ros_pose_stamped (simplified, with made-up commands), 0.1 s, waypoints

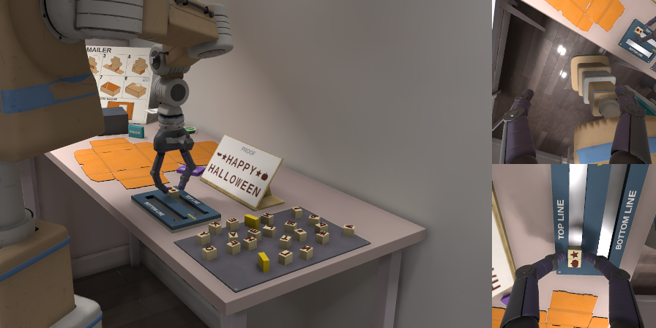R 410 -122 35, -1 -1 -100, -87 49 0, 27, tips 0 -21 146, 0 23 146. L 282 204 368, 0 0 -100, 0 -100 0, 126, tips 0 75 146, 0 -74 147. Base. Camera -636 -821 515, 85 41 -32, 44 -90 1
right_pose: {position: {x: 0.4101, y: -0.1221, z: 0.0350}, orientation: {x: 0.505, y: -0.863, z: 0.001, w: 0.004}}
right_gripper: {position: 0.0270}
right_thumb: {thumb_x: 0.0000, thumb_y: -0.0210, thumb_z: 0.1456}
right_index: {index_x: 0.0000, index_y: 0.0225, index_z: 0.1462}
left_pose: {position: {x: 0.2825, y: 0.2041, z: 0.3680}, orientation: {x: 1.000, y: 0.001, z: -0.001, w: 0.001}}
left_gripper: {position: 0.1261}
left_thumb: {thumb_x: 0.0000, thumb_y: 0.0746, thumb_z: 0.1460}
left_index: {index_x: 0.0000, index_y: -0.0741, index_z: 0.1465}
base: {forward: 0.0000, left: 0.0000, turn_left: 0.000}

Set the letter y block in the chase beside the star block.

right_pose: {position: {x: 0.4059, y: -0.1242, z: 0.0475}, orientation: {x: 0.509, y: -0.861, z: 0.001, w: 0.003}}
right_gripper: {position: 0.0359}
right_thumb: {thumb_x: 0.0000, thumb_y: -0.0269, thumb_z: 0.1455}
right_index: {index_x: 0.0000, index_y: 0.0255, index_z: 0.1462}
left_pose: {position: {x: 0.2820, y: 0.2039, z: 0.3682}, orientation: {x: 1.000, y: 0.001, z: 0.000, w: 0.001}}
base: {forward: 0.0000, left: 0.0001, turn_left: 0.001}
